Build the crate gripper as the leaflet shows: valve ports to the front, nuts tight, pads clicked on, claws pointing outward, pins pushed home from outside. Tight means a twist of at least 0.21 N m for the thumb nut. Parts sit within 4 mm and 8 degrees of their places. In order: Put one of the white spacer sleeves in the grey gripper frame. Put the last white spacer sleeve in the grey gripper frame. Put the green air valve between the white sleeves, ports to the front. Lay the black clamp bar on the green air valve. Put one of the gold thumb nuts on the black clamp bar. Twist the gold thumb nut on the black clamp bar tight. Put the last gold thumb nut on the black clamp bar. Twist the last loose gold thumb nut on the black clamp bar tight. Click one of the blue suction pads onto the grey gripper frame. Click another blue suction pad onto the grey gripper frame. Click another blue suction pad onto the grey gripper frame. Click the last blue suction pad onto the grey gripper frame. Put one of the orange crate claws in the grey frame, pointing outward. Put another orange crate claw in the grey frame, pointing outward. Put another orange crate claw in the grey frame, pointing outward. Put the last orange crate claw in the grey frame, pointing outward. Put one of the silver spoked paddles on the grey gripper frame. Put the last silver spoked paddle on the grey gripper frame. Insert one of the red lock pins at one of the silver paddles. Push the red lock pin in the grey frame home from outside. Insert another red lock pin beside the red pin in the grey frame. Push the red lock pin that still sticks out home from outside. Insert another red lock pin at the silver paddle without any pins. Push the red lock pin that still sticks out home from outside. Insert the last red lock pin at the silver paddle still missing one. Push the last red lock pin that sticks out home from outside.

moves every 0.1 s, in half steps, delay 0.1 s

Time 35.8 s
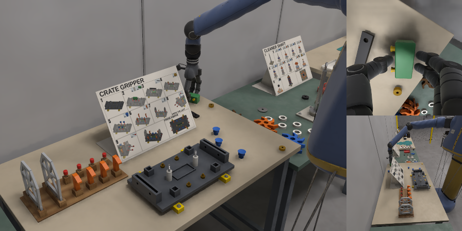C530 R525720682501600501543498590047t500465676i515535678m485534678e606570637

Rt500503501i500497501m500497501
Rt500504499i500497499m500497499
Rt500513495i500490497m500490497
Rt500521492i500484495m500483495
Rt500519493i500486496m500485496
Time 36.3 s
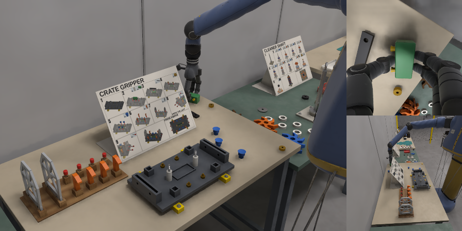C530 R525720682501600501543498590035t500471676i515529677m485529677e606570637

Ri500485496m500485496
R499492496t500518494i500486496
R501488496m500486496
R501484496t500517495i500487497
R502478498t500516495
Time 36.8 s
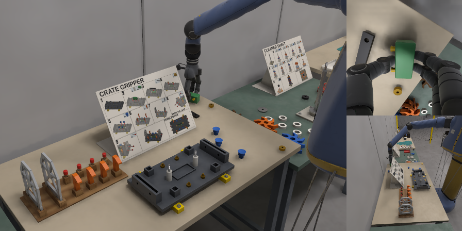C530 R525720682501600501543498590034t500471676i515528677m485528677e606570637

R502472498m500487497
R501466496i500488497
R501466496t500515496m500488497
R500474498t500514496i500489497m500489497
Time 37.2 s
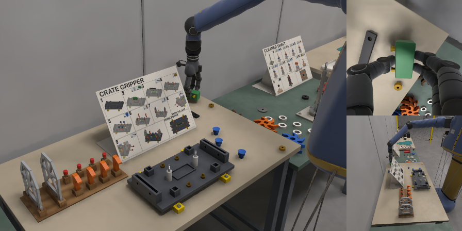C530 R525715682501600501543498590034t500471676i515528678m485528678e607567638

R502486498t500513496i500490497
Rt500512496m500490497
Ri500491497
Rt500511497i500491498m500491498
Ri500492498
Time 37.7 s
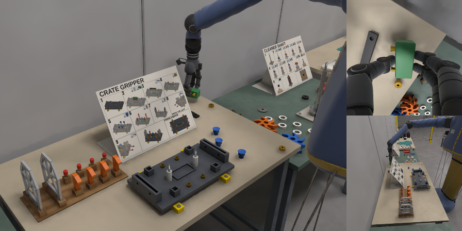C530 R525713682501600501543498590035t500471676i515528678m485529678e608565638

hold
R501494496t500510497
hold
R501494496
Rm500492498
hold
R503488495i500493498
R505464493t500509497
R507436484500498500500
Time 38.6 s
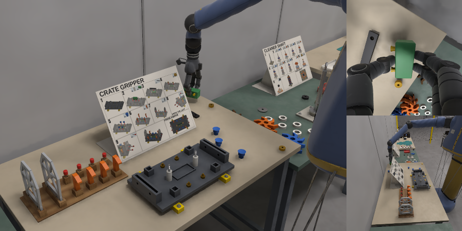C530 R525712681501600501543498590035t500471676i515529678m485529678e608565639

R520418459500492500500
R534420426500484500500
R547440401500480498500e558450515
R552464387498478498500e553464512
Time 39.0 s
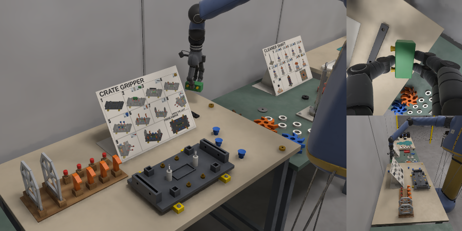C530 R529698673500600502537498593035t500471676i515528678m485529678e619553642

R553478381498476498500t500510497i500492498m500491497e551476510
R555482379498476498500e549482508
R555482379498476498500e544490507
R555482379498476498500e551514510
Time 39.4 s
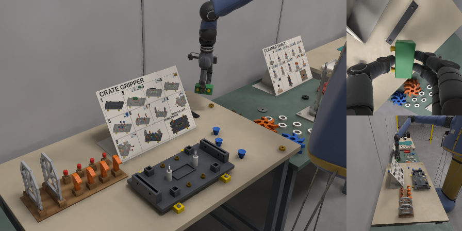C530 R540693649500600502521498598035t500471676i515528678m485528678e631546644

R552480375498476498500e542518508
R550482375498476498500
R537480374498474498500
R525478370498474498500
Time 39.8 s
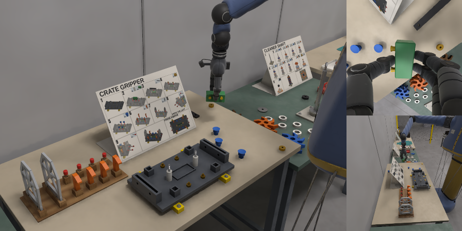C530 R551689623499600502504498600035t500471676i515528678m485528678e641547646

R509478365499474496500
R495480366499472496500e432490489
R479480368498472498500e412488481
R468478372498474498500t500511497e399488474
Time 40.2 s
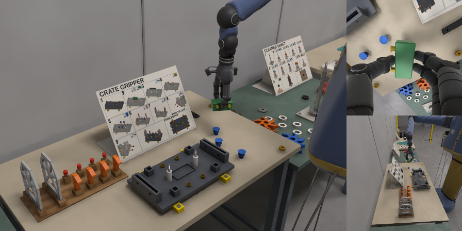C530 R553685596500600502484498599035t500471676i515528678m485528678e632545644

R452478377498474498500e389490468
R441478381498474500500e386492460
R434480385500476500500e380492451
R430480386500476500500e383494446
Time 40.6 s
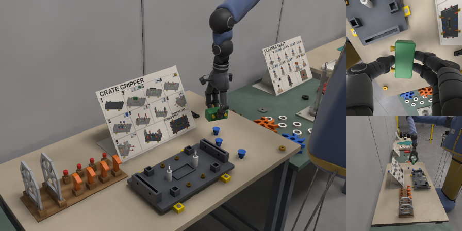C530 R543681571500600502465499594035t500471676i515528678m485528678e607542637

R428478388498476498500e388494439
R428480388498476500500e393492436
R428492390500478500500
R430508390500478500500
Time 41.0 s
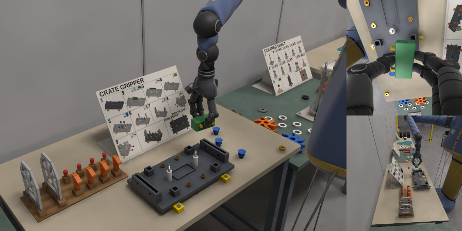C530 R528678548500600502449499586035t500471676i515528678m485528678e581539623

R437538401498478500500
R446566417498482502500
R464592444498488502500e441574449
R479602468500492502500e460580465
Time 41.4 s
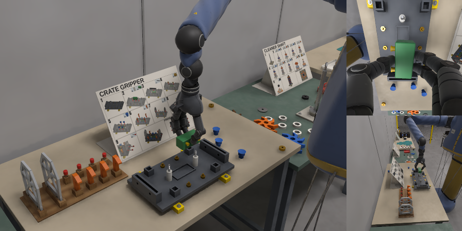C530 R514686527501600501437500577035t500471676i515528678m485528678e559547608

R493588487e480568484
R501564494
R502532500
hold
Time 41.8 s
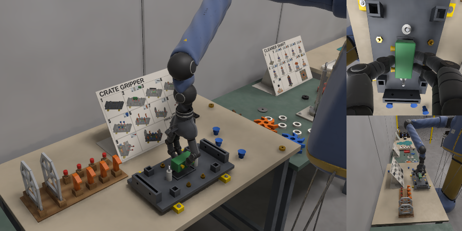C530 R511705523501600502434499575035t500471676i515528678m485528678e552560601

hold
hold
hold
hold
R500498500
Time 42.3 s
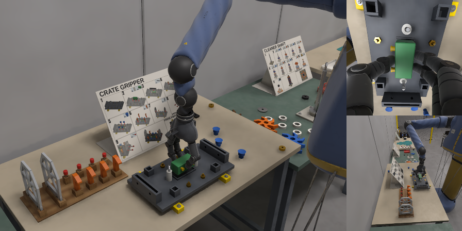C530 R511706523500600501434499575035t500471676i515528678m485528678e553561602

hold
hold
hold
R502506498498500500500
R500516500498500502500
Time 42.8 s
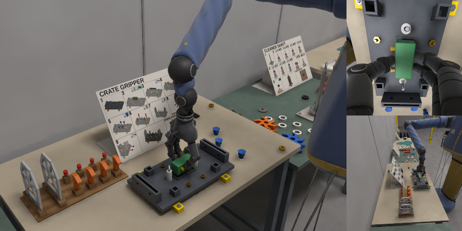C530 R511707523500600501434499575035t500471676i515528678m485528678e553562602

R500520500
R502516498
R501508496
hold
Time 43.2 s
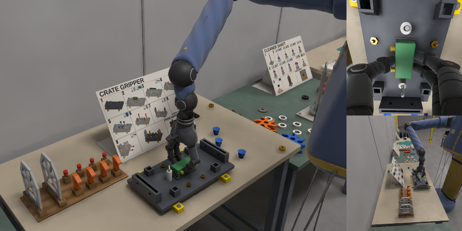C530 R511711523499600500434499575035t500471676i515528678m485528678e553565602

hold
R502498498
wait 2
Rt500507499i500495499m500495499
Rt500490505i500508502m500507502
Rt500464507i500530506m500530506
R502500498t500446502i500551503m500551503
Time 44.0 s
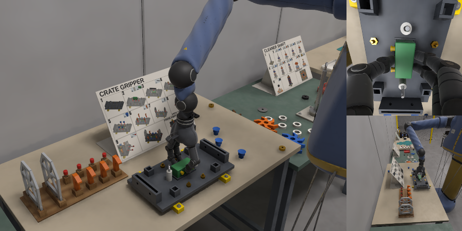C530 R511711523499600500434499575037t500469677i515529678m485529678e553565602

Rt500449496i500549500m500549500
Ri500536494m500536494
Rt500486495m500518495
Rt500496498
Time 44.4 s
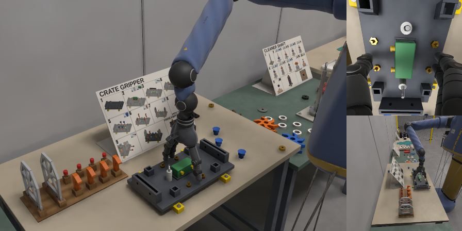C530 R511711523499600500434499575147t500413679i515583681m485582681e553565602

Rt500497499
R500484498t500507500i500492500m500492500
R500460498t500512500i500488500m500488500
R502434500i500488500m500489500
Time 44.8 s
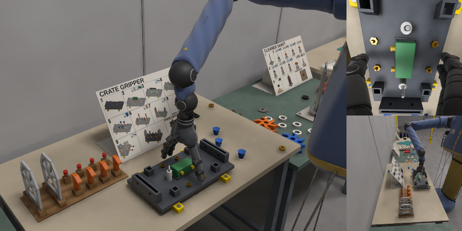C530 R511710523499600500434499575152t500409677i515588678m485588678e553565602

R505418505500502500500t500509499i500489499m500490499
R511414524500508500500t500507499i500489499m500490499
R523422550500518498500t500506500i500489500m500489500
R530442578500524498500t500506500i500488500m500488500e572454563
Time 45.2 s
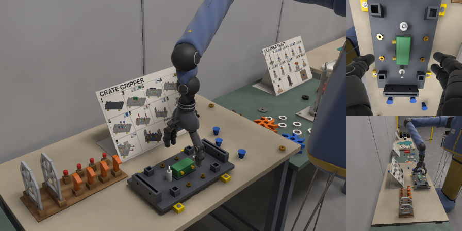C530 R512695526498600500436498577126t500424677i515572678m485573678e558554607

R536464595500530498500t500507500i500487500m500488500
R539480600500532498500t500508500i500488500m500488500
R539486600500532498500t500508500i500488500m500488500
R537486601500532500500t500509500i500487498m500488500
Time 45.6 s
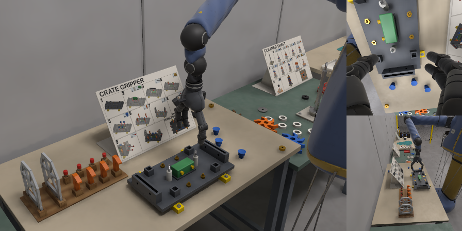C530 R519686545499600500453499588103t500432677i515557678m485559678e575547620

R537486599500532500500t500509500i500488494m500488496e592490553
R537486601500532498500t500510500i500488488m500488490
R533486601500532498500t500510500i500487484m500487483
R530486604502532500500t500509500i500489488m500489486
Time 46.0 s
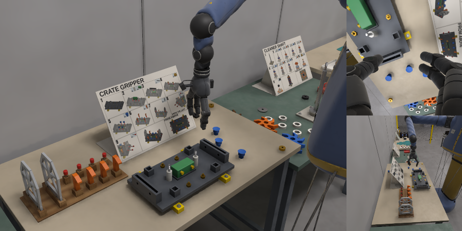C530 R527684567499600499475500597077t500442677i515542672m485543674e595545632

R524484605502534500500t500511493i500490494m500490492
R520484606500534500500t500512487i500497498m500496497e579494527
R513484605500534500500t500512484i500495499m500496499
R510484606502534500500t500512488m500496500
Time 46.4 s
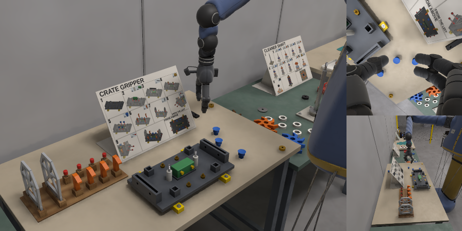C530 R533681590499600499500501600051t500457671i515529660m485531661e614544640

R506484607502534500500t500509493m500496500
R500484608500534500500t500508498i500499500
R493484608500532500500t500496504i500498500m500498499e530500506
R489484606502532500500t500500501i500494498m500494497
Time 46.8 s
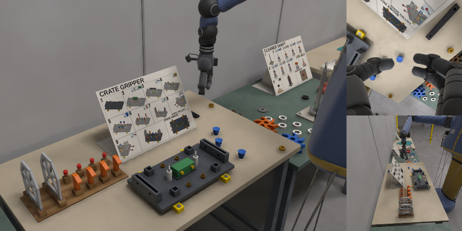C530 R534679613499600499525501597035t500469658i515527660m485527660e627544643

R484484603502532500500t500503499i500500501m500500499
R482486604502534500500i500501501m500501501
R481488606502534500500i500503501
R480498602500534500500
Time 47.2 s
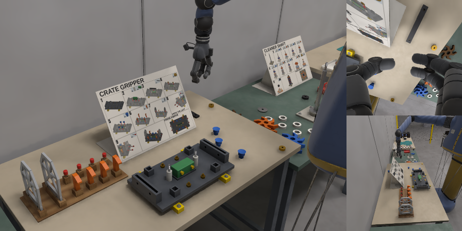C530 R531676637500600499548501588031t500471659i515525660m485525659e630544644

R475514599500534502500e471520496
R472540581502532502500
R470570553502526502500
R473594520502518502500
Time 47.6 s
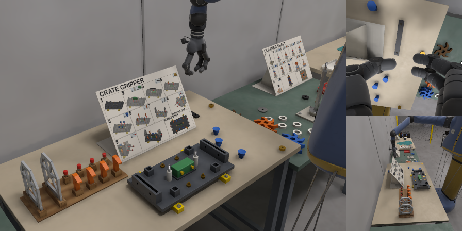C530 R526680658499600498568502573031t500472659i515526660m485526660e624547643

R476602491504510501500
R480602471
R482600463502500502500
R486590462
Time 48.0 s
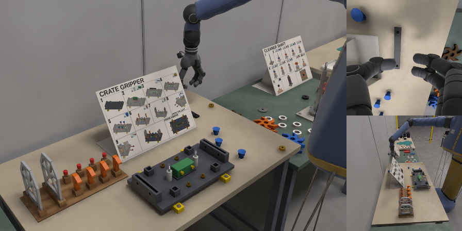C530 R521701660500600498575501567031t500472659i515526660m485526660e615560641

R489570467
R494544479
R498518488
R501502494
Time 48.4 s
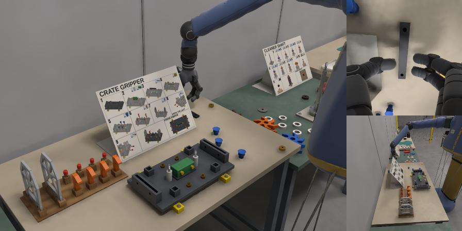C530 R519717654500600499574501567031t500472659i515526660m485526660e609570639

hold
hold
hold
hold
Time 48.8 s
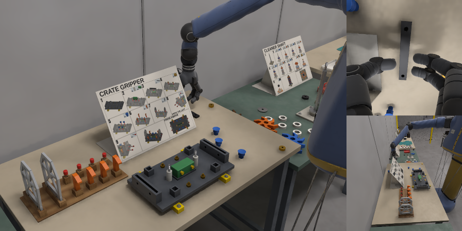C530 R518718654499600499574501567031t500472659i515526660m485526660e610570639

R501494496
R501494496
hold
hold
R500512498
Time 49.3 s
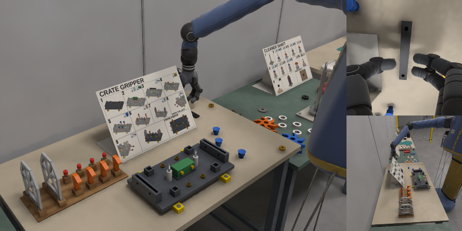C530 R518717653499600499574501567031t500472659i515526660m485526660e610570639

R500528498
R502536498
R502536498e480526490
R502532498
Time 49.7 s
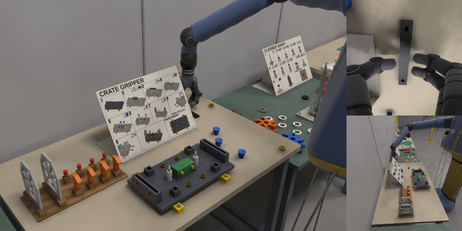C530 R518724654499600499574501567031t500472659i515526660m485526660e608574638

R501528496
R501516496
hold
hold
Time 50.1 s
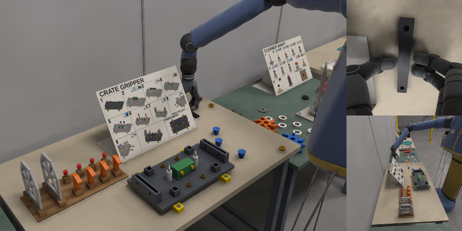C530 R518729654499600499574501567031t500472659i515526660m485526660e606577637

hold
R500498498t500505500i500495500m500495500
hold
hold
Rt500503500i500495500m500495500
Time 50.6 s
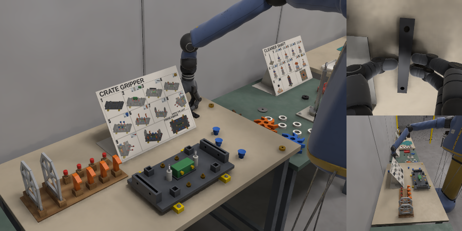C530 R518729654499600499574501567023t500476659i515522660m485522660e606577637

Rt500498500i500495500
Rt500499500i500499500m500499500
Rt500502498i500499499m500499499
Rt500506497i500498498m500498498
Rt500506497i500497498m500497498
Rt500507497i500495498m500495498
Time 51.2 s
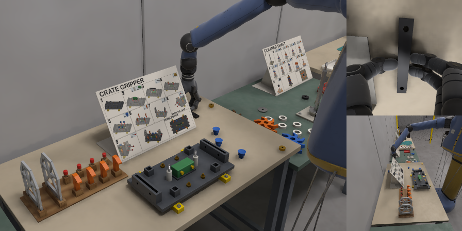C530 R518729654499600499574501567020t500477658i515520659m485520659e606577637

R502498498t500506498m500495499
R502504498
R501506496
R501506496
R501502496
R501494496
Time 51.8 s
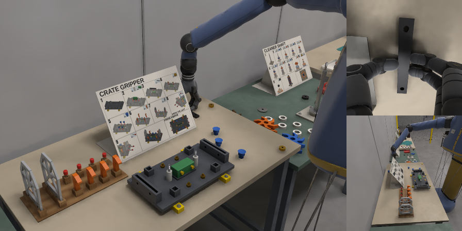C530 R518729654499600499574501567019t500478658i515519659m485519659e605577636

R501484496
R502472498
R502458498
R501452496t500506498i500495499m500495498
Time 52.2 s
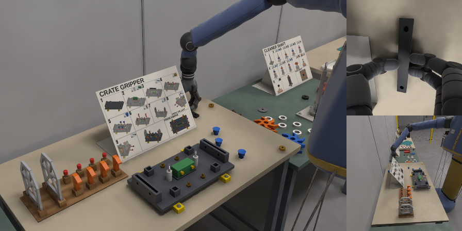C530 R518727654499600499574501567018t500479658i515519659m485519660e607575637

R501460496
R502478498t500506497
R502494498t500507496i500495498m500494498
hold
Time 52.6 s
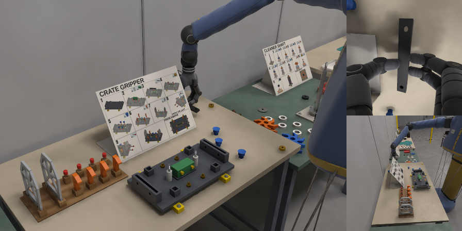C530 R518720653499600499574502567017t500479659i515518660m485518660e609571638

hold
R502512498
R502526498
R502534498
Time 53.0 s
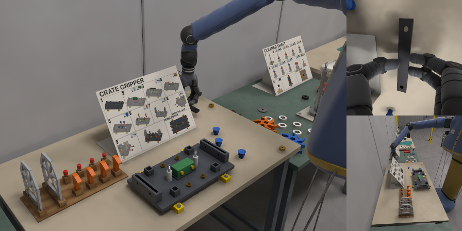C530 R518721654499600499574502567017t500479659i515518660m485518660e608572638

R500530498500500500500
R501518496
hold
hold
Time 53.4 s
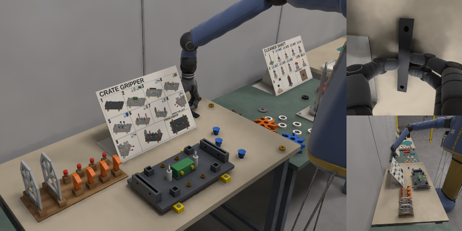C530 R518728654499600498574502567017t500479658i515519660m485519660e606576637

Rt500505498i500495498m500495498
Rt500502499i500498499m500498499
Rt500499500i500501500m500501500
Rt500498500i500502500m500502500
Rt500496500i500504500m500504500
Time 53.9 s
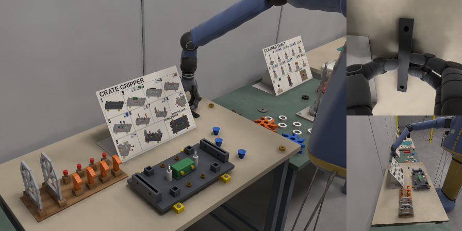C530 R518728654499600498574502567018t500479658i515519660m485519660e606576637

Rt500495501i500505500m500504500
Rt500495501i500506500m500506500
hold
Rt500498500
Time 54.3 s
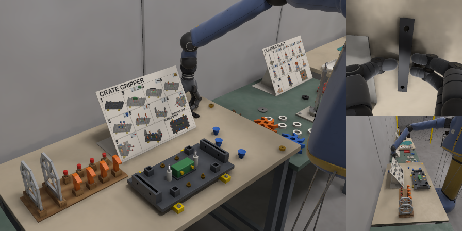C530 R519728654499600499574502567027t500474658i515524660m485524660e606577637

hold
hold
R500484498
R500470498
R500460498
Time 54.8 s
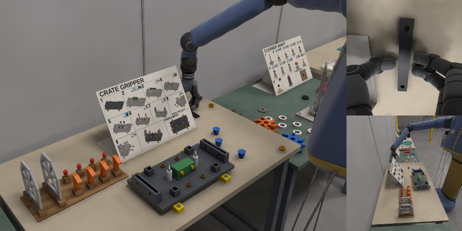C530 R519727654499600499574501567032t500472658i515527660m485527660e607576637

R503462495
R502462498
R502466500
R502478498
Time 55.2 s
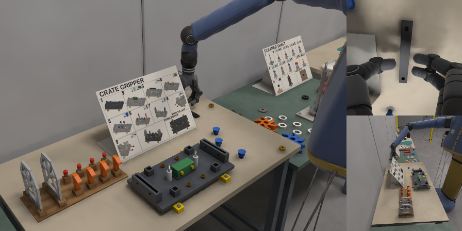C530 R518720654499600499574502567032t500472658i515527660m485527660e609571638

hold
hold
hold
R502512498
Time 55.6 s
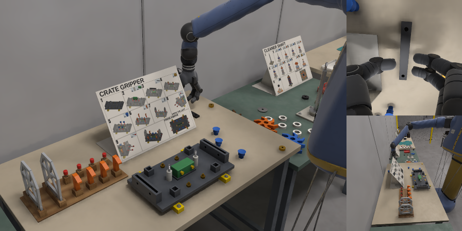C530 R518717654499600499574502567032t500472658i515527660m485527660e609570639

R502528498
R501536496
R502534498
R500532498
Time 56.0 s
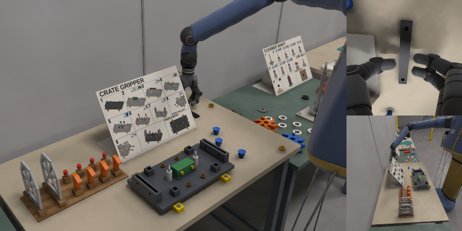C530 R519723654500600498574501567032t500472658i515527660m485527660e608573638

R501530496
R501518496
hold
hold
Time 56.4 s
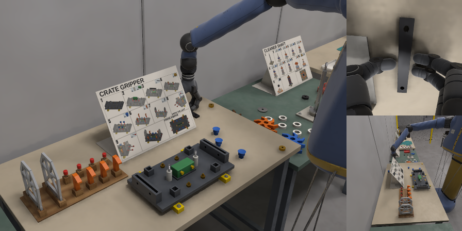C530 R519729654500600499574501567031t500472658i515526660m485526660e606577637

Rt500505500i500496500m500496500
Rt500506500m500495500
Ri500495500
Rt500503500i500496500m500496500
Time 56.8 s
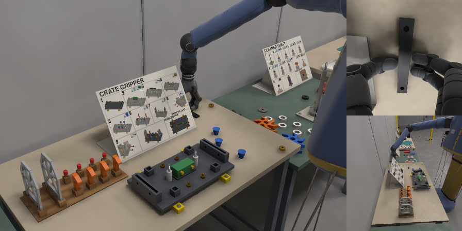C530 R519729654499600499574501567024t500477658i515523659m485523659e606578637

Rt500497500i500496500m500496500
Rt500498499i500500501m500500501
Rt500501498i500499499m500499499
Rt500505498i500497499m500497499
